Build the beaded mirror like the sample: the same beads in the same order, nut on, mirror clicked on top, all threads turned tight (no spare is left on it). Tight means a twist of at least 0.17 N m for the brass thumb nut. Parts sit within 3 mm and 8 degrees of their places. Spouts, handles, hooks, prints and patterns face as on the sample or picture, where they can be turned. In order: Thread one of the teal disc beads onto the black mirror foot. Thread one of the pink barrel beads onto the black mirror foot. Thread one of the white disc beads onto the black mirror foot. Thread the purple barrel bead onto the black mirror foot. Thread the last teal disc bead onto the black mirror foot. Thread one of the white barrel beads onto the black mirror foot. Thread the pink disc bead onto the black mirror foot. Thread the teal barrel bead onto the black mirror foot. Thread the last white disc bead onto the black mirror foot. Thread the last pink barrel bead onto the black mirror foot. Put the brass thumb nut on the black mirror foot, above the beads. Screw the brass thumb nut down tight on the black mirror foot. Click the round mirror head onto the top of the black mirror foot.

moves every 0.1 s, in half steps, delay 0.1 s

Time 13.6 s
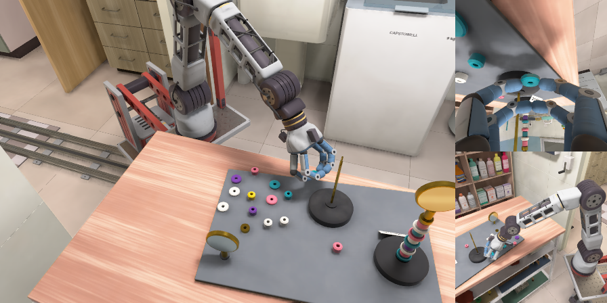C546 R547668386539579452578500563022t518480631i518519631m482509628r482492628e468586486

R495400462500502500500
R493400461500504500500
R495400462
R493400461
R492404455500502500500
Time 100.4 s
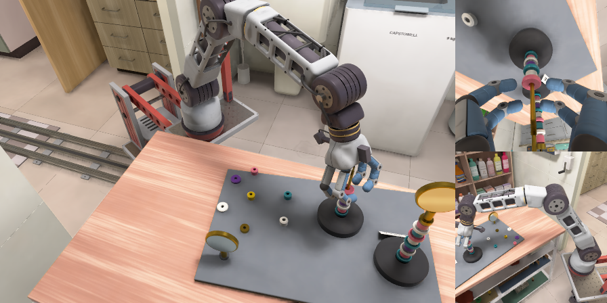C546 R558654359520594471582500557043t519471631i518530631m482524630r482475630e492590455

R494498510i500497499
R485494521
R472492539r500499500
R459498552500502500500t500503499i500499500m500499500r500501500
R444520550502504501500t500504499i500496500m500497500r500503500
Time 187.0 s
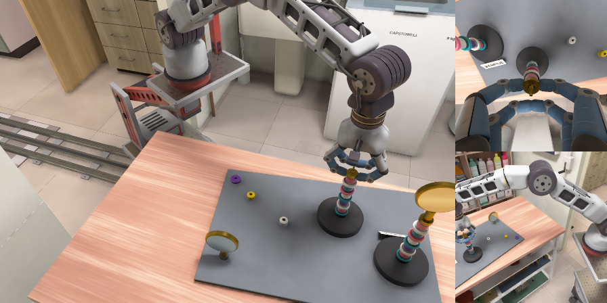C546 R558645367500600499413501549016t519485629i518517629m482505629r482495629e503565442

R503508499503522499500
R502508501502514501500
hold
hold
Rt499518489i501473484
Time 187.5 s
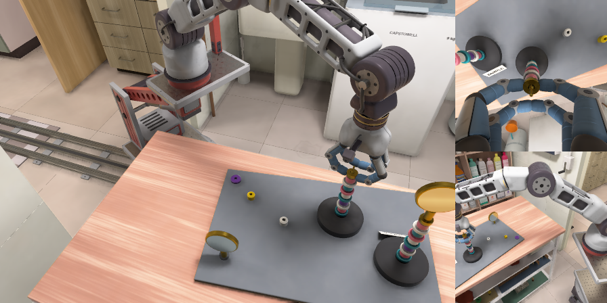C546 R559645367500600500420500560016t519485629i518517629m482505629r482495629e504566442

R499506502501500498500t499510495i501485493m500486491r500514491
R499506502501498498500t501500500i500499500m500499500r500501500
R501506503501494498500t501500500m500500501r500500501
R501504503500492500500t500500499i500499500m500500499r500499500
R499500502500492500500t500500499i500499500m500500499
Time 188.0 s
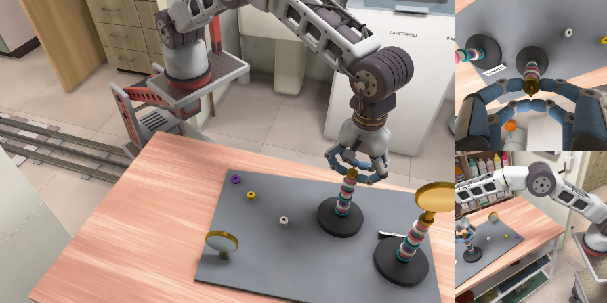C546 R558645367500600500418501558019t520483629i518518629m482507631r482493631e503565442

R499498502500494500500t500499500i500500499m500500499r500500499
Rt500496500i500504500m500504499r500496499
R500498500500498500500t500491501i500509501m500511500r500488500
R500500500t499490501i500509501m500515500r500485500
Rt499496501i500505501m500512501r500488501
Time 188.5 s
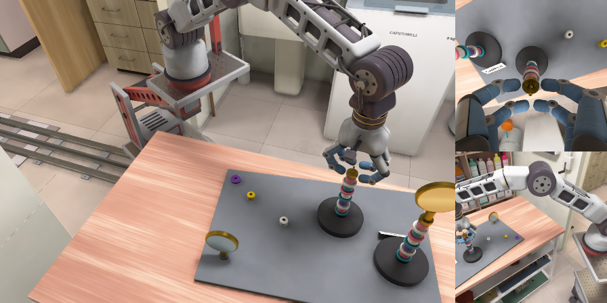C546 R558645367500600500416500555035t519474630i518525630m482516630r482484630e503565442

Rt499501501i500500501
R500500500500498500500t500504501i500498501
R497498501500478500500i500497500
R493498503500452500500t500502500i500497500
R488496504500424500500
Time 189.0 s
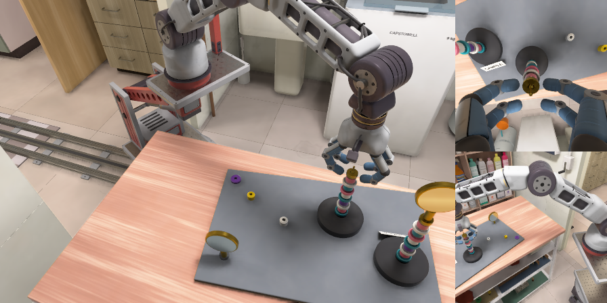C546 R558644367500600500408500540032t519476631i518524631m482522630r482478630e503564442

R486496503498406499500
R484496500497398501500
R483496497497396501500
R484496495499394502500
R485496493500396500500t500501500i500499500m500499500r500501500
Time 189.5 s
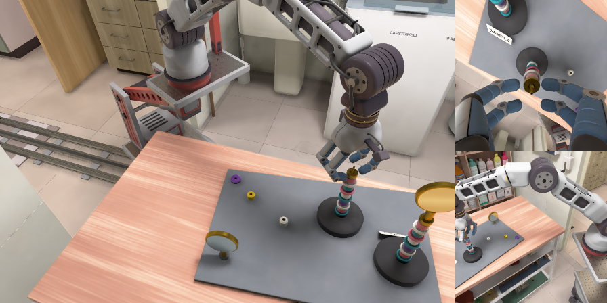C546 R554643367500600500412500453030t518477631i518523631m482522630r482477630e500562443

R489496491498410499500t500505500i500495500m500495500r500505500
R491498492498430499500
R496498495500458500500t500504500i500495500m500495500r500505500
Rt500503500i500498500m500495500r500505500
Ri500500499m500495500r500505500
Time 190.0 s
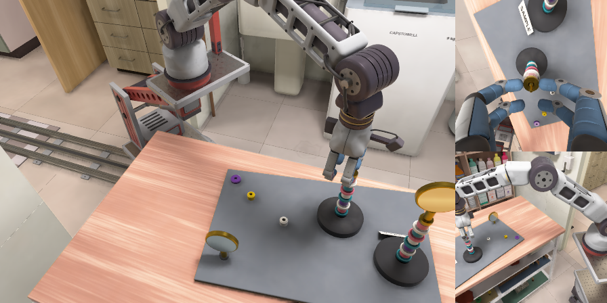C546 R552643366501600501448501415021t518482631i518519631m482517630r482483630e499562442

Rt500498499m500495500r500505500
Rm500495500r500505500
Rm500495500r500505500
Rt500499500m500495500r500505500
Rm500495500r500505500
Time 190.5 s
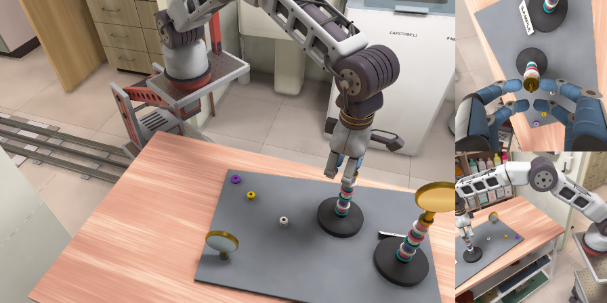C546 R552643366501600501447501415024t518480630i518520630m482509631r482491630e499562442

Rm500495500r500505500
R500502500t500505499i500495499m500496498r500504498
R500504500t500513494i500484492m500486490r500514490
Rt500519489i500475484m500478480r500522480
Rt500518489i500473482m500476479r500524479
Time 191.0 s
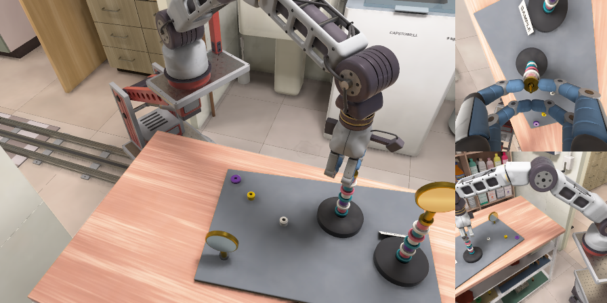C546 R552643366501600500447501415018t518484629i518518629m482505629r482495628e499562442

R500502500t500520488i500472481m500474478r500526478
Ri500471481m500475480r500525480
hold
R502504501499506502500
R502504501499516502500
R502504504500526500500
R502506504503534499500
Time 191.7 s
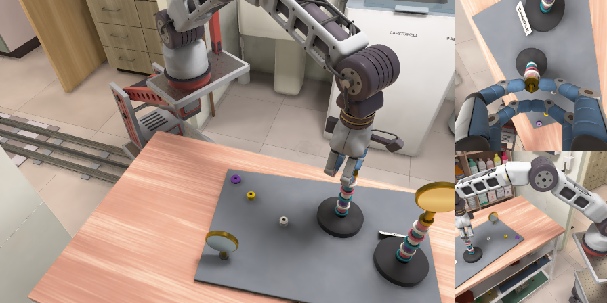C546 R552643366501600500439500421017t519485630i518518630m482505629r482495629e500561442

R504506505502538501500
R504506505502538501500
R504506505502538501500
R504508505503538499500
R501508505502534501500
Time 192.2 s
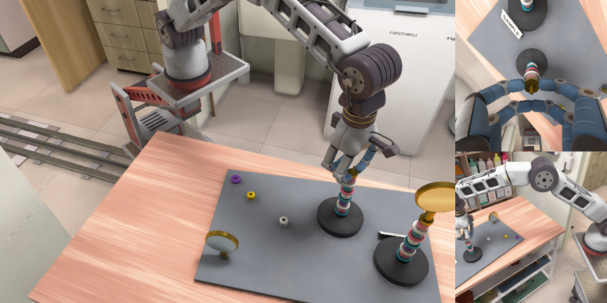C546 R554643366501600499417500444017t519485630i518518630m482505629r482495629e500562443

R500508507502528501500
hold
R500506504503508499500
hold
hold
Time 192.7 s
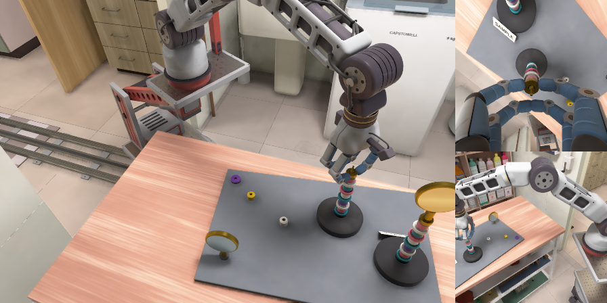C546 R554643367500600499411500454017t519485630i518518630m482505629r482495629e500562443

R500500500500500500500
hold
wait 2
R500500500500500500500
hold
hold
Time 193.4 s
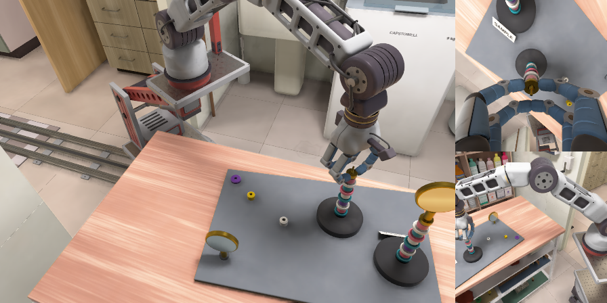C546 R554643366499600499411499454016t519485630i518518630m482505629r482495629e501562443

Rm500476480r500524480
Rr500523480
R501502503501500498500t500510494i500484492m500488491r500512491
R500504504t500501500i500499500m500502500r500498500
R499504506504498498500t500499500i500500501m500503500r500497500
R499504506503494499500m500504500r500496500
R498502503501492498500t500499500i500500499m500503500r500497500
R499500502500494500500t500499500i500500499
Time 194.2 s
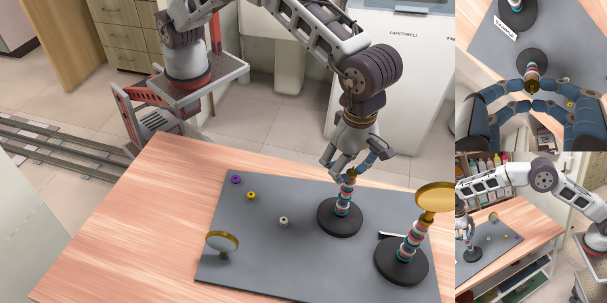C546 R554643367500600500413500451020t519483631i518520631m482509629r482492629e500561443

R500500500500496500500t500495500i500503499m500504501r500495501
Rt500492499i500508499m500511501r500489501
Rt500493500i500510499m500513501r500486501
Rt500498500i500506500
Ri500501501
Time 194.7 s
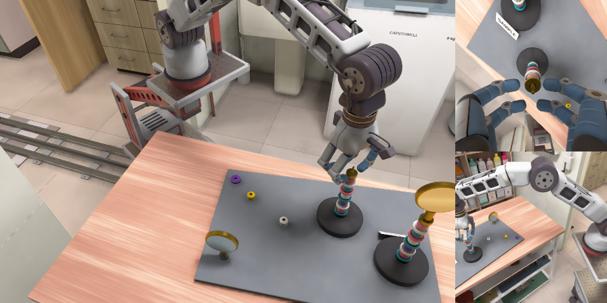C546 R554643367501600500414501449037t519475630i518528630m482520630r482480630e500561443

R500492500i500498501r500498500
R500478500i500497500
R501458494500498500500i500497500r500501500
R509440482500494500500i500497500
R498446461500484500500i500497500
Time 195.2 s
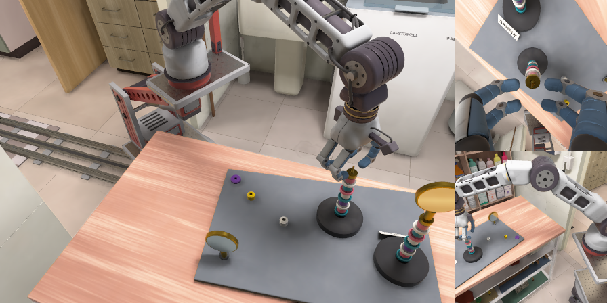C546 R554637366501600500415501448034t519476630i518526630m482523630r482476630e500562442

R473478441500470500500i500497500
R438510437500464500500
R414526453499468502500
R402532469499474502500
R398534475500474500500
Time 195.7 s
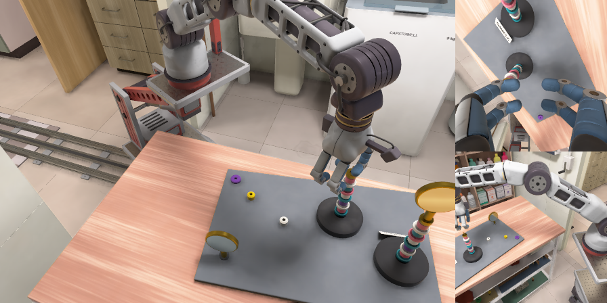C546 R541635354500600500431500428030t519477630i518523630m482523630r482477630e493566435

R397536477500474500500
R396534479499474502500
R399536478499474502500
R397536477500474500500
R398536480500474500500
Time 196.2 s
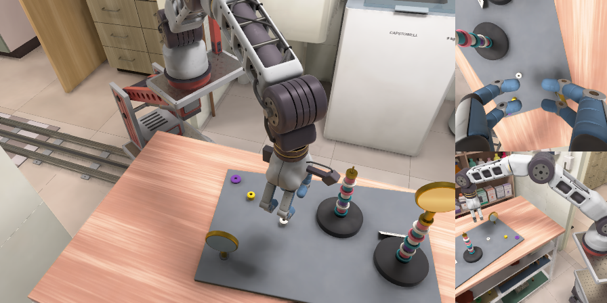C546 R514645347500600500450500414030t519477630i518523630m482523630r482477630e480562432

R396536479499474502500
R400534479497476501500
R408534479499476502500
R426526483500480500500
R446520488500486500500
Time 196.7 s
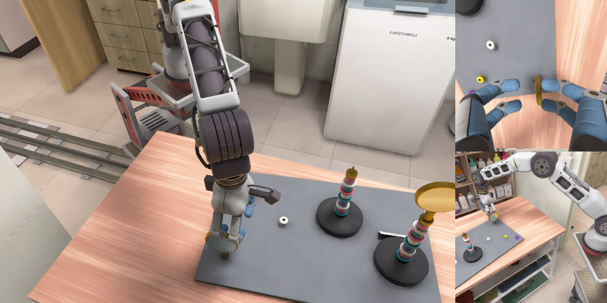C546 R488654341500600500471500404030t519477630i518523630m482523630r482477630e468563429

R468510495
R488504497499498502500
hold
hold
hold
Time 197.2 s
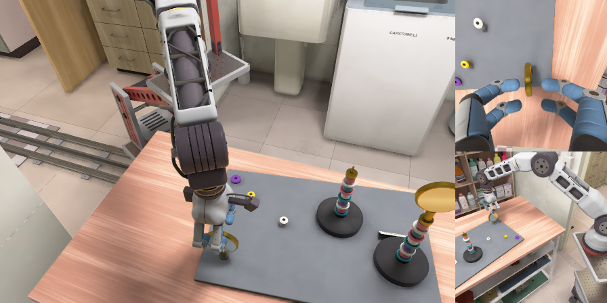C546 R483656340500600500475500403030t519477630i518523630m482523630r482477630e466563428

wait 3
R502510504500498500500
R505522508500496500500
R503538507
R502550504500498500500
R501558503
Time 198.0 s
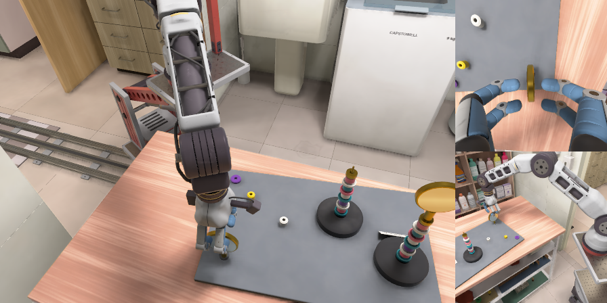C546 R483663341500600500477500403030t519477630i518523630m482523630r482477630e467565427

R502556501t500501500i500499500m500498500r500501500
R500544500t500504500i500495500m500495500r500504500
R500530500
R500516500t500504500r500504500
Rt500503498i500494497m500493497r500507497
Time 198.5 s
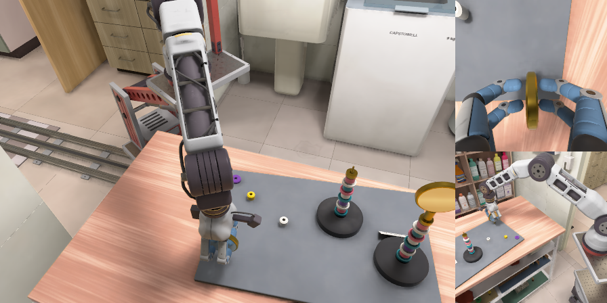C546 R484673342500600500477500403022t519481631i518519630m482519630r482481630e468569424

Rt500499500i500499500m500499500r500501500
Rt500501501i500499501m500499501r500501501
Rt500503501i500497502m500497502r500503502
Rt500505500i500496501
Rt500505500i500495500m500495500r500505500
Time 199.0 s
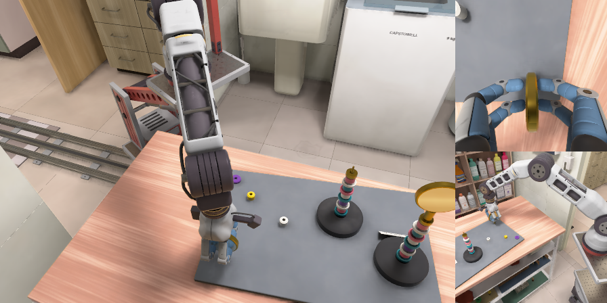C546 R484673342500600500477500403014t519484631i518514631m482514631r482485631e468569424

Rt500504500i500495500m500494500r500505500
Rt500504500i500495500m500497500r500502500
Rt500503498i500493496m500492496r500507496
Rt500511492i500482487m500481486r500519487
Rt500517486i500473477m500472476r500528477
Rt499518486i500472476m500471476r500529476
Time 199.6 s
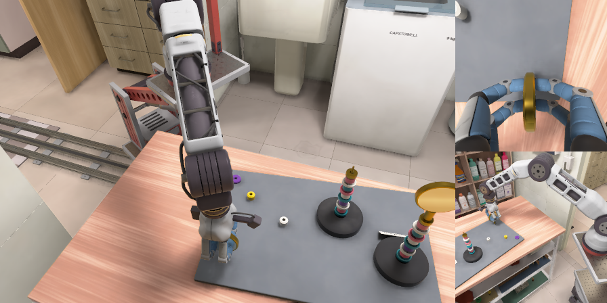C546 R484673341500600500477500403006t519488630i518511630m482511630r482488630e468569424

hold
Ri500472477r500529477
Rt501518487
hold
hold
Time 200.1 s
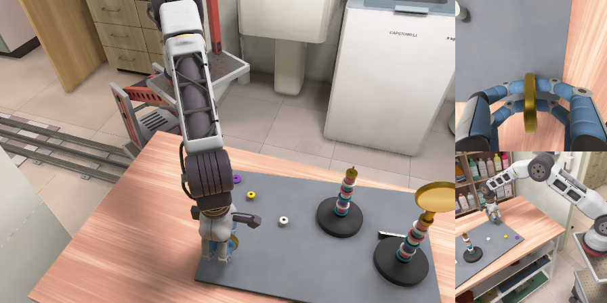C546 R484673342500600500477500403007t518488630i518511630m482511630r482488630e468569424

R500484500
R500470500
R510454503
R524448507
R547438515
